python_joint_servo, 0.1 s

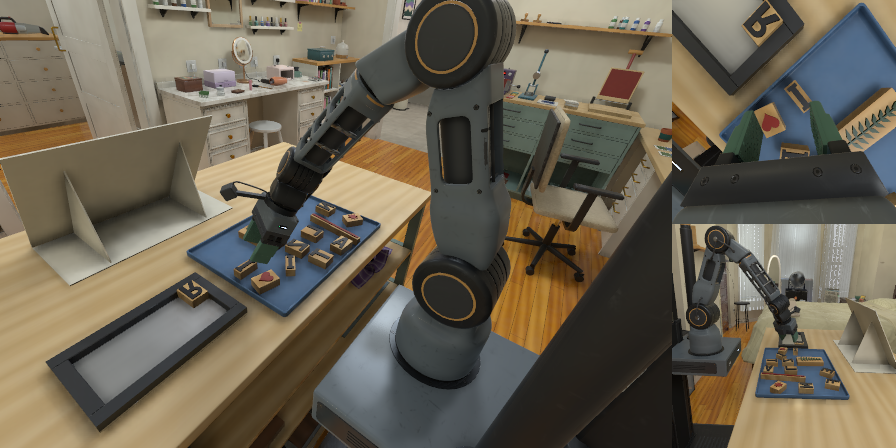R joints 3 11 131 49 32 76, 443 56 932, 28 39 -88, 86 -51 5, 58. Torso joints 473. Base. Camera 29 413 1351, 45 -71 -55, -81 -58 8
arm.servo_j([0.049, 0.183, 2.283, 0.849, 0.560, 1.334])
arm.gripper.move(0.058)
torso.move(0.473)
base.move(0.000, 0.000, 0.000)

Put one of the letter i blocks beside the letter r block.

arm.servo_j([0.155, 0.139, 2.370, 0.849, 0.500, 1.410])
